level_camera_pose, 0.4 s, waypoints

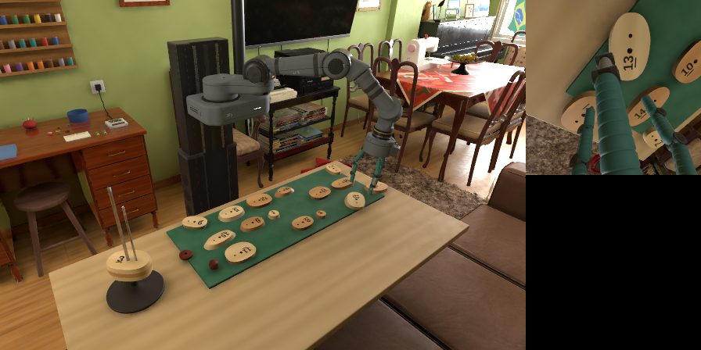R 389 670 1111, -14 99 -2, -85 -13 -52, 93. Base. Camera 1526, 0 49 87, 100 1 0
R597667528486599498415487448093 B500500500

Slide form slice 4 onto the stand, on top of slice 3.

B500591500
